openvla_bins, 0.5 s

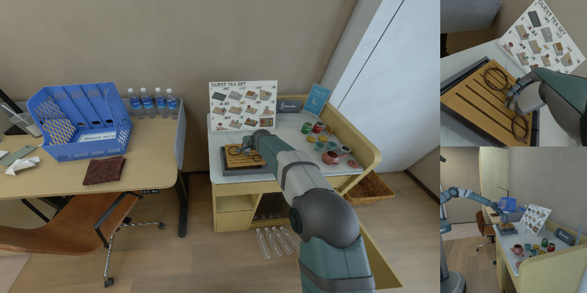R 132 32 830, 1 68 73, -8 -73 68, 5, tips 15 37 124, 24 56 125, 7 57 125. Base. Head 60 45. Camera 692, 1 -70 -72

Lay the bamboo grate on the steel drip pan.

120 139 133 135 126 129 0 128 128 128 128 128 128 128 128 128 128 128 128 128 128
